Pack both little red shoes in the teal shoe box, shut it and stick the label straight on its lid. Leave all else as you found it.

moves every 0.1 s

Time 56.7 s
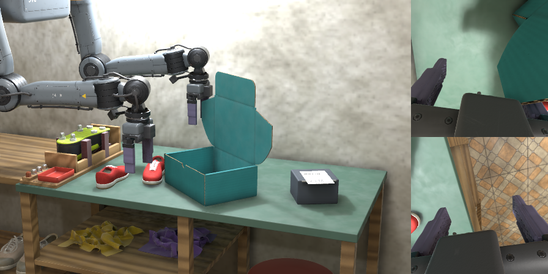C514 R451641691500600500462500408094e361589699 L492633797500600500462500407094e403589813

hold
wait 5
R497500500 L498501502
R481500497501500497500 L487505511497500496500
R464500494502501495500 L473509518495500493500
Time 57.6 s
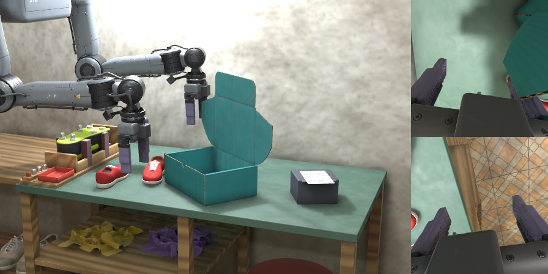C514 R448640690502600501462501408094e356589700 L490633799503600498462499407094e399590813

R453501494502501496500 L460510512497500495500
R455500494501501497500 L459506501500500499500
R458498494500500499500 L460503492501500501500
R456498494499500502500 L457503487502500503500
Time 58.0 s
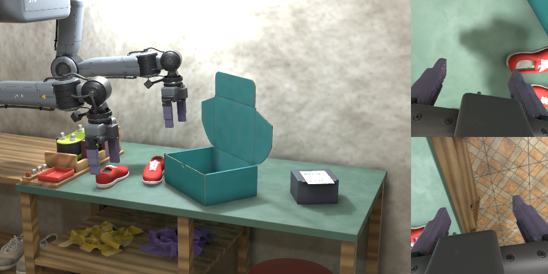C514 R428640688507600503461505408094e336589707 L472636801506600496462499407094e379589814

R453498494499500503500 L454503484502500503500
R454497494499499504500 L454502483502500503500
R454498495499499504500 L454502483502500503500
R458498496499499503500 L458501485501500503500
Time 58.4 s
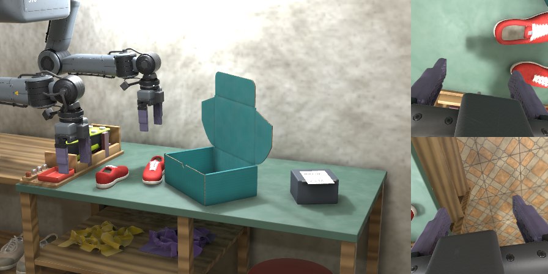C514 R404639685501600501462501408094e319586711 L449637792502600500462500407094e366585826

R474498498499500502500 L474501491
L492500496500500501500
R503500499
L502500500
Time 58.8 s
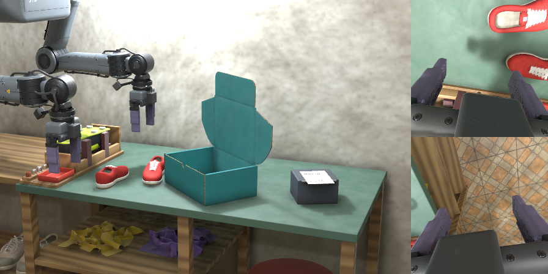C514 R401639685500600500462500408094e314584712 L445637791500600500462500407094e363584830

hold
hold
B500499501
B502495505
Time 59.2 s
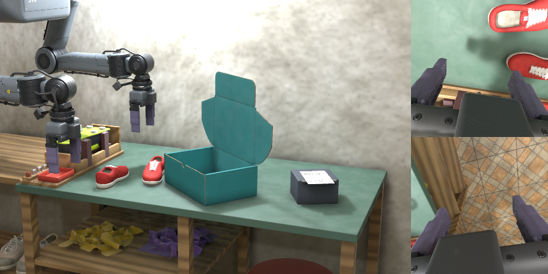C514 R401639685500600500462500407094e314584712 L445637791500600500463500407094e362584829

B505490512
B507485518
B509480523
B512476529
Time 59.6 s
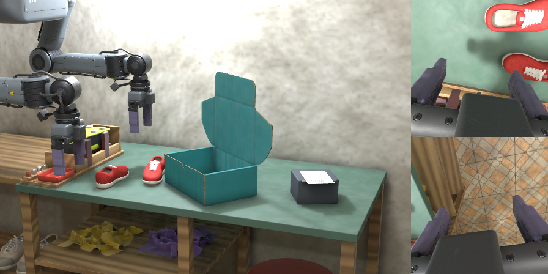C514 R406639679500600500468500405094e317584703 L443637788500600500468500405094e359584822

B514471535
B516467540
B519462545
B521459549
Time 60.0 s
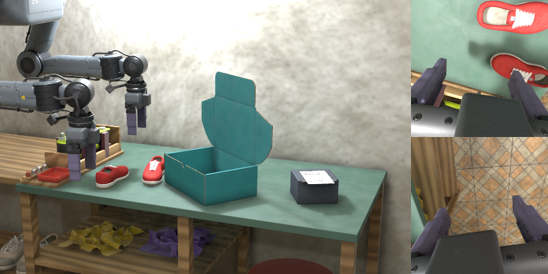C514 R418639669500600500480500402094e326584682 L440637781500600500481500402094e353584806

B523455554
B525452559
B527449562
B528446565
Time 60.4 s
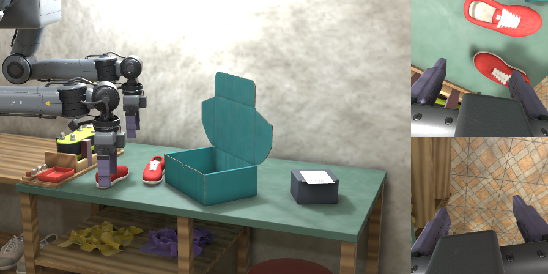C514 R434639658500600500496500400094e344584653 L438637773500600500497500400094e348584780

B529444568
B531441571
B532440573
B533439575
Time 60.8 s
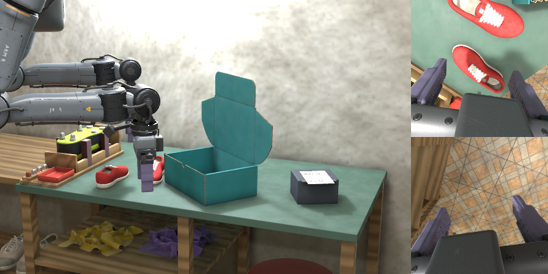C514 R459639648500600500518500402094e372584623 L438637761500600500519500402094e348584748

B533438576
B534437577
B534436577
B534436577
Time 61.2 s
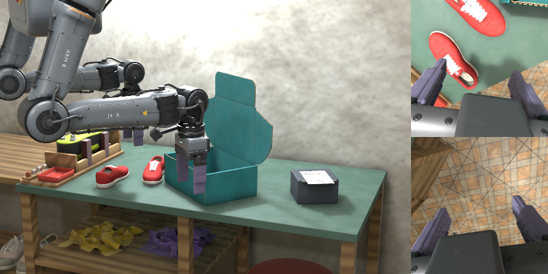C514 R492639643500600500544500410094e409584599 L441637746500600500545500410094e357584714

B533438577
B533439576
B532439574
B531441572
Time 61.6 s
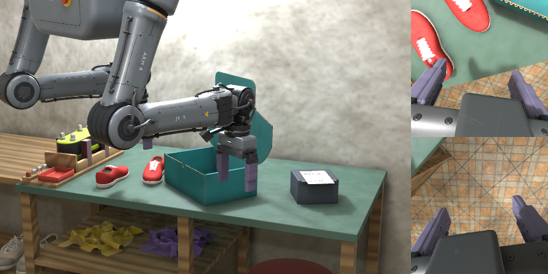C514 R520639646500600500564500423094e451584584 L447637735500600500564500423094e372584684

B530443569
B529445566
B527448563
B526451560
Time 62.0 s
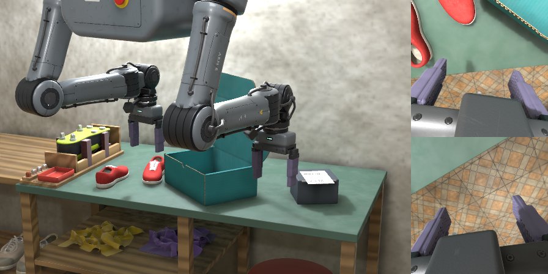C514 R544639655500600500578500438094e489584580 L454637727500600500578500438094e392584661

B524454556
B521457552
B519461547
B517465542
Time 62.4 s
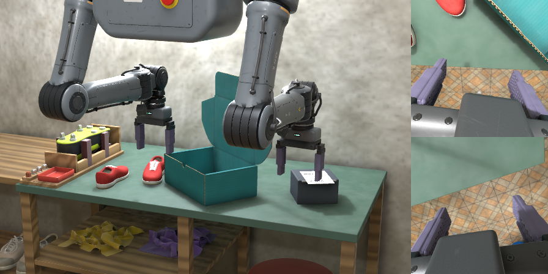C514 R561639664500600500587500451094e520584582 L461637721500600500587500451094e410584646

B515469536
B513474531
B510479526
R499500500 B508483520
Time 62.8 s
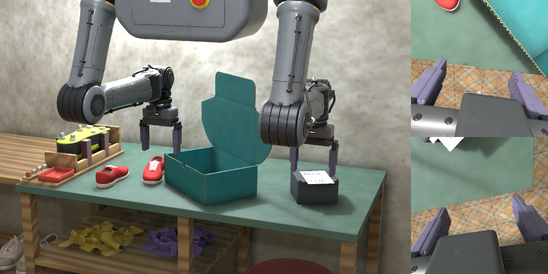C514 R570639671500600500591500459094e538584586 L465637719500600500591500459094e423584638

B505488514
B503493508
hold
hold
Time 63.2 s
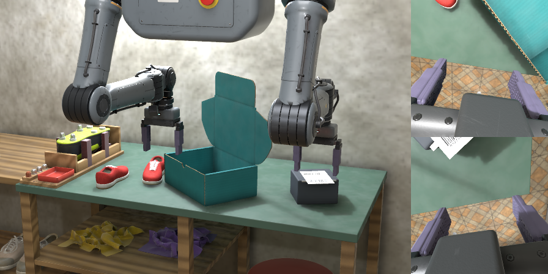C514 R571639673500600500592500461094e543584587 L466637718500600500592500461094e426584637

hold
hold
hold
hold
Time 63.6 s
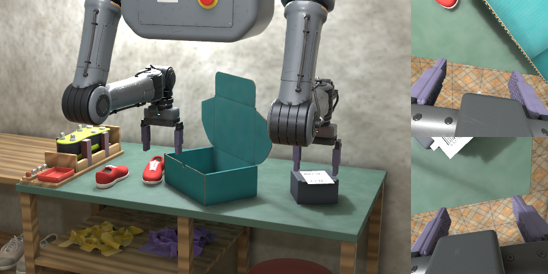C514 R571639673500600500592500461094e543584587 L466637718500600500592500461094e426584637

R481500508501505500492 L484504513500498500491
R462499515501510500485 L468507527499496500487
R456499517501511500500 L462508531499496500500
R457500517501511500477 L462508529500497501500
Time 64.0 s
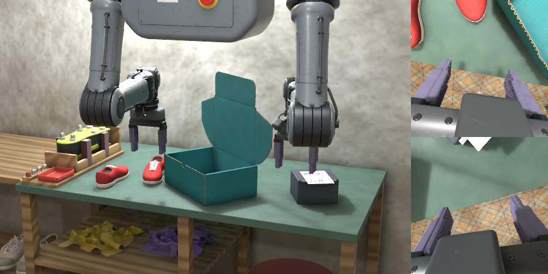C514 R558638678500600501587500450087e552585587 L454640727500600499594499465081e435586639

R456500516502511500500 L460509526500498501500
R455500517502511500491 L458509525
R456500518501511500500 L458508525501499500500
R456499519501511501494 L458508525
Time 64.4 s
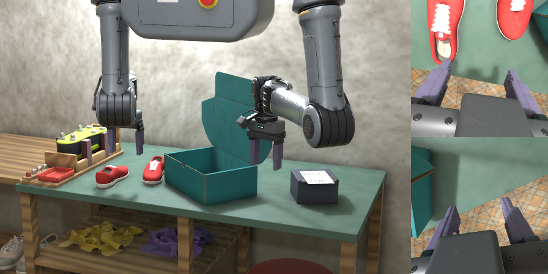C514 R539638685502600503577500436064e563587597 L436644739500600499595499468081e442589649

R457499519502511501500 L458509525501499501500
R458499519501512500500 L461508523
R459498521500513499500 L476504514
R459498523500513499500
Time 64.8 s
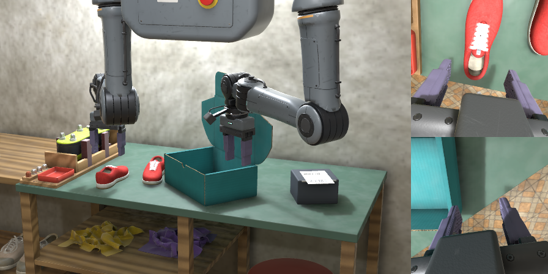C514 R520638694504600504564501423058e563590614 L421647748500600500595500468081e442590660

R461498523500513499500
R465498522499512500500 L501501499500499500500
R478499515500507500500
L500500500500500500500
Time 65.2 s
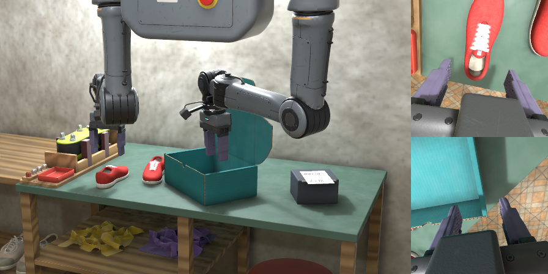C514 R505637704506600503550500413058e556589629 L421647748500600500595500469081e442590660

R501500499
hold
R500502501
R501515501
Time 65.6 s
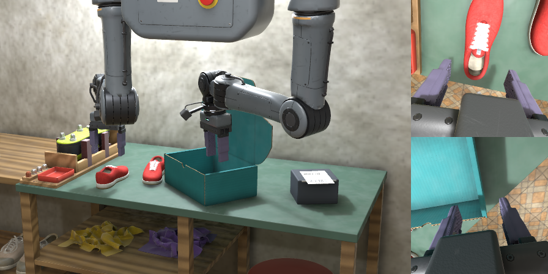C514 R506639704505600503550500413058e556589629 L421647748500600500595500469081e442590660

R502527500
R502528499
R501524500
R501522501
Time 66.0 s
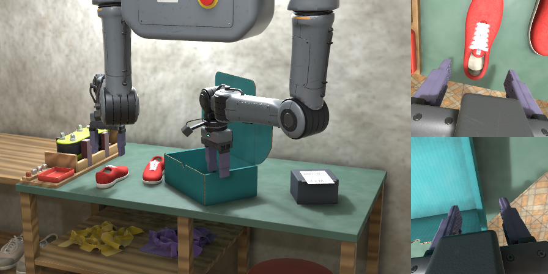C514 R507649703506600503550500413058e555590627 L421647748500600500595500469081e442590660

R501520500
R501512500
hold
hold
R500500500500500500460
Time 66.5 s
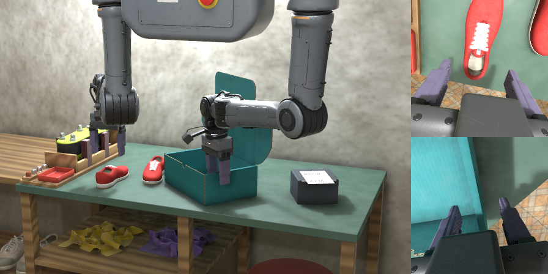C514 R507655704505600503550500413058e554590627 L421647748500600500595500469081e442590660

R500500499500500500460
R500500500500500500460
R500500500
R500500500500500500460
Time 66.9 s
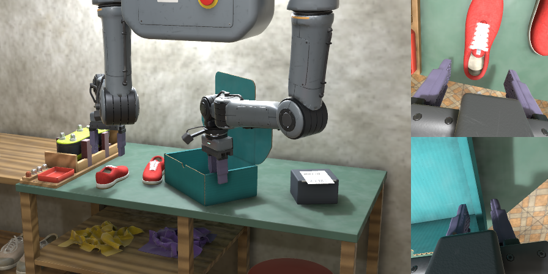C514 R507655704505600503550500413027e554590627 L421647748500600500595500469081e442590660

R500500500500500500466
hold
hold
hold
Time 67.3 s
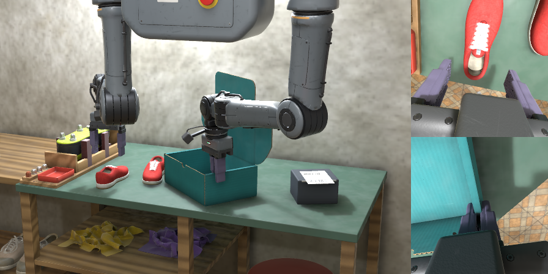C514 R507655704505600503550500413010e554590627 L421647748500600500595500469081e442590660

hold
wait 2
R512500496500493500500
R523499492500486500500
R528499490500484500500
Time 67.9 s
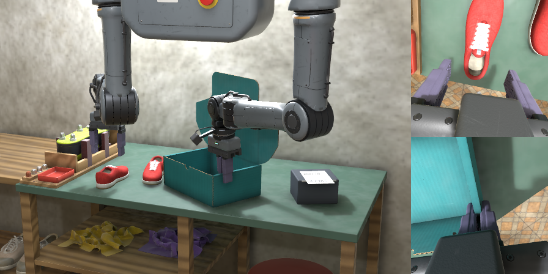C514 R513654701505600504562500421009e557590623 L421647748500600500595500469081e442590660

R527500491500484500500
R525500494500485500500
R525500495500485500500
R525500495500485500500
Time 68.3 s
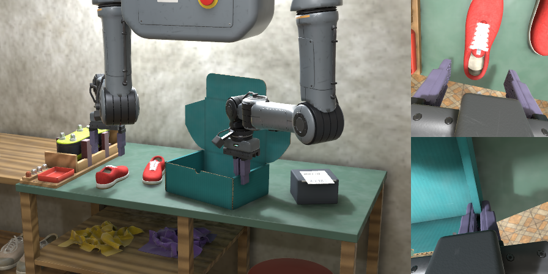C514 R523654699503600505578500437009e561590615 L421647748500600500595500469081e442590660

R524500495500485499500
R523500497500484499500
R522500498500484500500
R522500499500485500500
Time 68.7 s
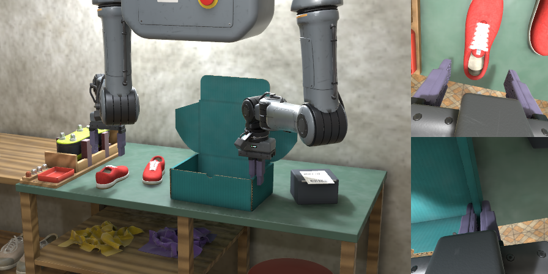C514 R535655697502600506592500461009e562590609 L421647748500600500595500469081e442590660

R521500499500485499500
R520500500500485499500
R517501501500486500533
R510501500500491500500
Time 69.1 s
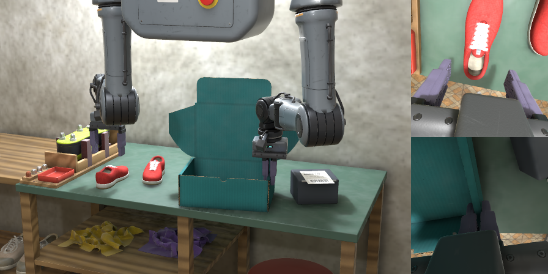C514 R543655697501600506598500482009e560589606 L421647748500600500595500469081e442590660

R504501500
R501501500
hold
hold
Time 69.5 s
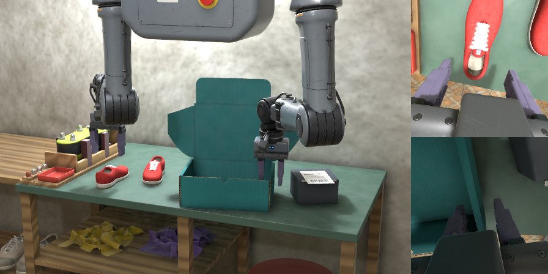C514 R544655697501600506599500483042e561589606 L421647748500600500595500469081e442590660

hold
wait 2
R500484499 L499515500500499500500
R500468499 L499529500
R499464498 L499530500500499500500
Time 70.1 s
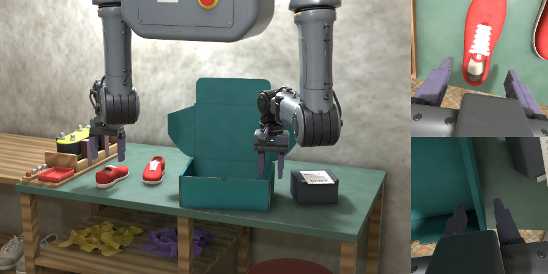C514 R544648697501600506599500483042e557589605 L421654748500600500595500470081e443590660

R501467498500499500508 L499526500
R510480499499492499500e483500500 L500524501
R520495500499485498516e487500503 L500522500500500500460
R524501501500482498500 L500513500500500500460
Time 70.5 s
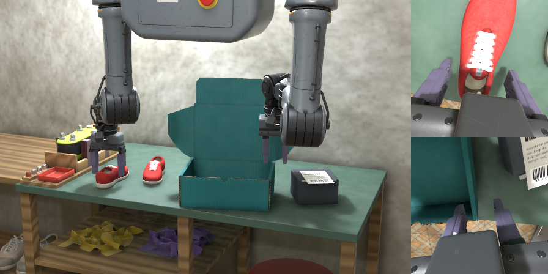C514 R547638696501600506600499492042e550589605 L421664748500600499595500470081e443590663

R524501500500481499522 L500504500501500500460
R523500500500481499500
R523500500500481498508 L500500500500500500460
R524501501500481498500 L500500500500500500460
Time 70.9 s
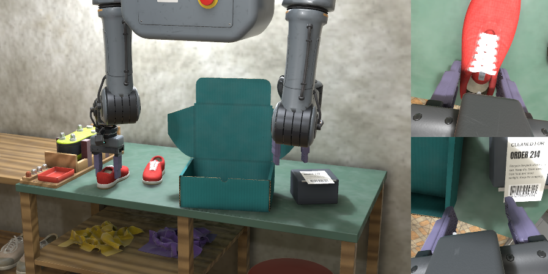C514 R559639696501600507597497525074e546589606 L420666748500600500595500470053e443590663

R524501502500482498509 L501500500500500500490
R524500502500482498500 L500500500500500500490
R524500501500482498508 L500500500500500500490
R523500502500482499500
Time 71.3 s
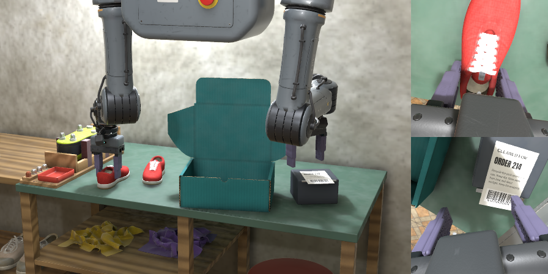C514 R569639697502600507586495551092e544589611 L421666748500600500596500470053e443590662

R522500502500483499500
R514500502500489499500
hold
hold
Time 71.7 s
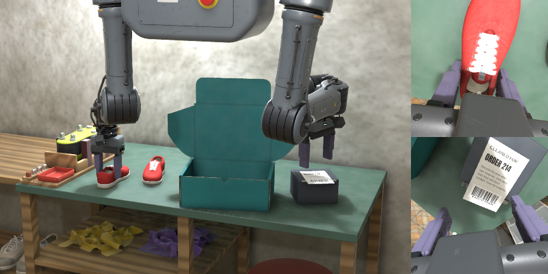C514 R576639697501600507576494565092e543589615 L421666748500600500595500470053e443590662

hold
hold
hold
R510500502499492500503 L503480498
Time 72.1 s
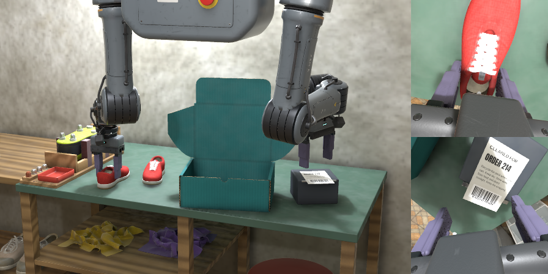C514 R576639697501600507575494566092e543589615 L421665747500600500596500470053e443590662

R521500503498484499500 L507462493500502500500
R525499505497482499500 L515463485500509500500
R525500506496482500500 L524471475499515500500
R525500506496482500500 L529477469499518500500
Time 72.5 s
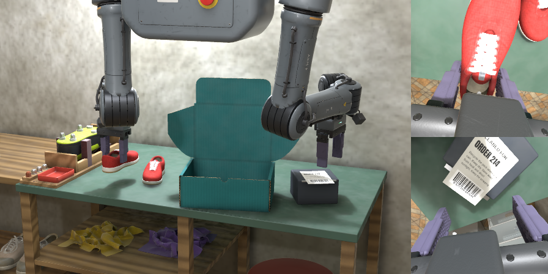C514 R587639700500600503553498585094e544589625 L429650739499600500590501456053e443589652

R524499507497483500500 L531480468500519499500
R515499504498490500500 L531480467500519499500
L532480467499518500500
L531482468499518500500
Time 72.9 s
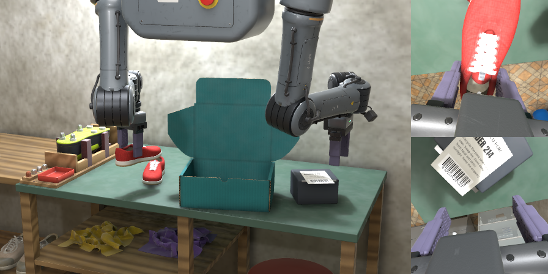C514 R593639701500600500542500591094e547589632 L441642727499600500576500435053e442585636

L532483471500518499500
L535484475500518499500
L536486478500519500500
L536488481500519500500
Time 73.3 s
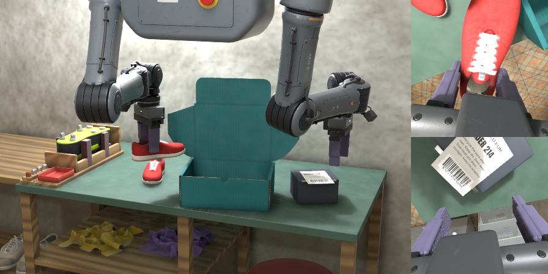C514 R592639701500600500543500591094e547589631 L456635715499600500554501416053e435581627

L538491485499519499500
L542494490499518499500
L544497495500518500500
L544500501500519500500
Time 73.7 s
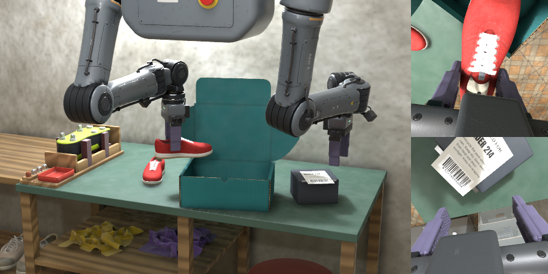C514 R592639701500600500543500590094e547589631 L476632710499600500524501403053e428583633

L547503506500519499500
L550506510500518499500
L549507512500518500500
L549506512500518500500
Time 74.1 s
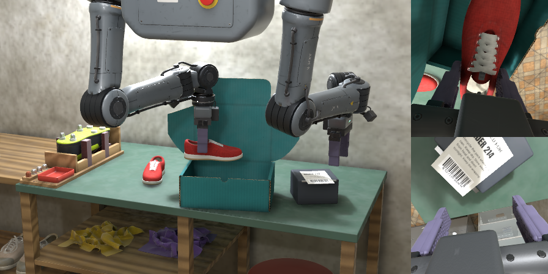C514 R592639701500600500543500590094e547589631 L498635714499600500496500400053e435588648

L546505511500517499500
L528503507500510499500
L508501502
hold
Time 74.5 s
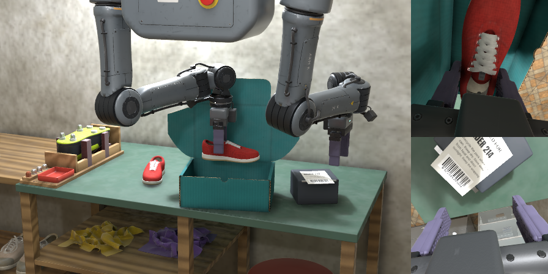C514 R592639701500600500543500590094e547589631 L508636716500600500484500401053e442590657

hold
hold
hold
L501518506
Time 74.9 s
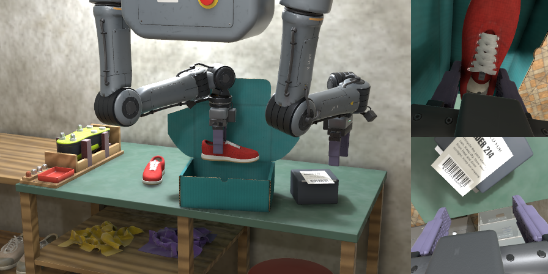C514 R592639701500600500543500590094e547589631 L508637717500600501484500401053e442590656

L502536512
L502541513
L502539509
L501537504
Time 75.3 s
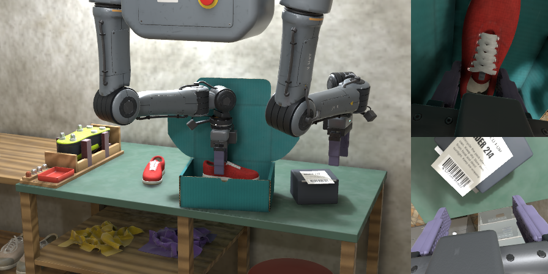C514 R592639701500600500543500590094e547589631 L509655721499600500484500401053e440590664

L500534501
L500526500
L500516500500500500510
L500507500500500500508
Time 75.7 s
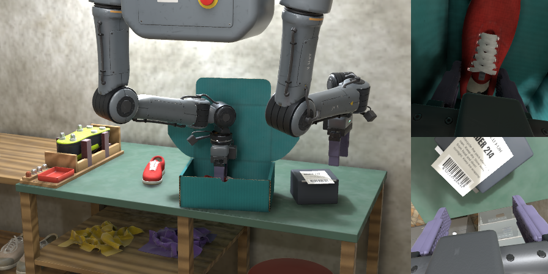C514 R592639701500600500543500590094e547589631 L509665721499600500484500401053e439590669

L500502500
hold
hold
hold
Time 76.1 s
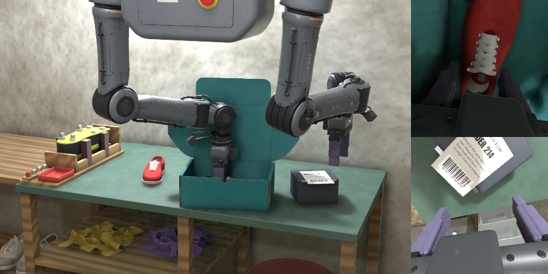C514 R592639701500600500543500590094e547589631 L509665721499600500484500401061e439590669

hold
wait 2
L500477500
L500455498
L499450491
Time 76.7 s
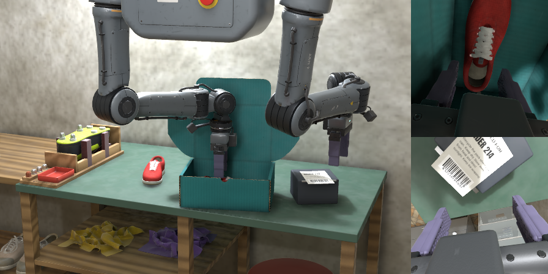C514 R592639701500600500543500590094e547589631 L509653721500600501484501401061e440590665

L494455485500499500503
L476473489501493500500
L458492497503486500505
L449499501504482500500
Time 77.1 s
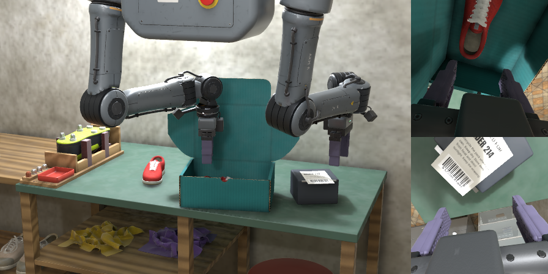C514 R592639701500600500543500590094e547589632 L496643717500600504499504400066e434589654

L449500501504481499504
L451500500504482499500
L451501500504482500500
L451501501504482500500
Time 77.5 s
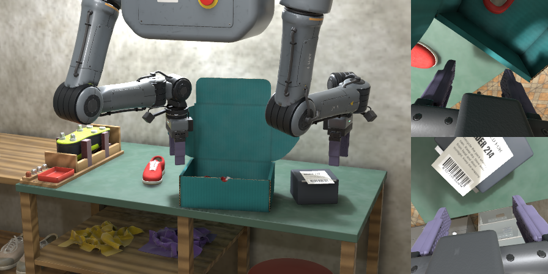C514 R592639701500600500543500590094e547589631 L474643718499600510527510404069e420584643

L451500502504482500506
L454500503504482499500
L458500505504482499500
L462501508504482500500
